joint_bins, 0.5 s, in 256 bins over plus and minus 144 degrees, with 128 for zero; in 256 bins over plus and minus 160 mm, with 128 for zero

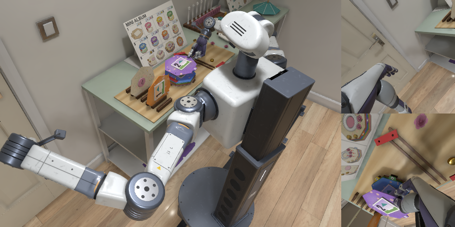R joints 76 50 -79 76 123 -83 96, 565 -190 100, -26 95 -19, 5 -18 -98, 0, tips 15 43 123, 23 53 125, 6 53 125, -10 43 56, -22 42 51. L joints 85 125 -69 86 114 -77 -37, 229 703 223, 0 0 -100, -100 0 0, 96, tips 15 12 123, 21 -106 124, 4 -106 125, -13 -107 122, -28 -104 102. Torso joints 581. Base. Camera -374 631 925, 55 -41 -72, -58 -81 1

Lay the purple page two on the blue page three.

128 128 127 129 126 129 129 0 128 128 128 128 128 128 128 128 128 128 128 128 128 128 128 128 128 128 128 128 128 128 255 128 128 128 128 128 128 128 128 128 128 128 128 128 128 128 128 128 128 128
